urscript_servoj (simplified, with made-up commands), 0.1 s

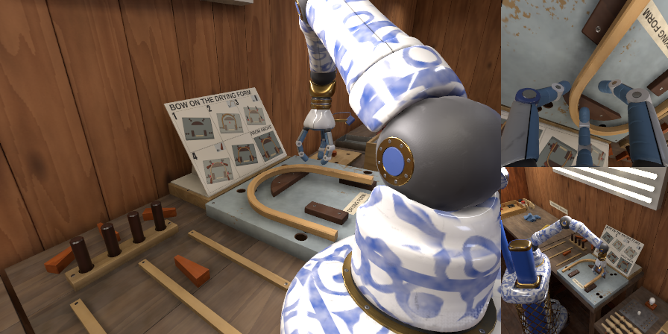R joints 85 50 -28 77 27 64 -165, -38 -532 116, 7 6 -100, 69 72 10, 50, tips 0 -33 147, 28 16 147, -29 16 146. Torso joints 575. Base. Camera 283 223 414, -13 -92 -37, -98 17 -6
servoj([1.4818, 0.8780, -0.4964, 1.3438, 0.4792, 1.1194, -2.8784])
rq_move(166)
set_thumb([0.000, -0.033, 0.147])
set_index([0.028, 0.016, 0.147])
set_middle([-0.029, 0.016, 0.146])
set_torso([0.575])
set_base([0.000, 0.000, 0.0000])

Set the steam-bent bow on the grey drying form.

servoj([1.4833, 0.8822, -0.4946, 1.3426, 0.4805, 1.1173, -2.8793])
set_thumb([0.000, -0.032, 0.146])
set_index([0.029, 0.016, 0.147])
set_base([0.000, 0.000, 0.0006])
